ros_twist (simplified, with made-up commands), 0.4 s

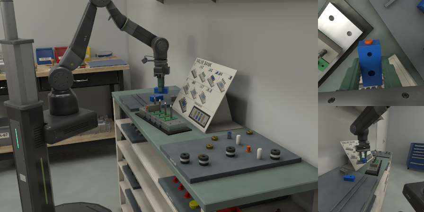R 415 -348 124, 0 0 -100, 92 39 1, 31. Base. Camera -1003 -1437 548, 76 59 -28, 61 -79 -3

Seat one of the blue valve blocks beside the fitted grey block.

twist: {linear: {x: -0.192, y: -0.113, z: 0.043}, angular: {x: 0.01, y: 0.00, z: 1.10}}
gripper: {position: 0.000}
cmd_vel: {linear: {x: 0.000, y: 0.000}, angular: {z: 0.000}}
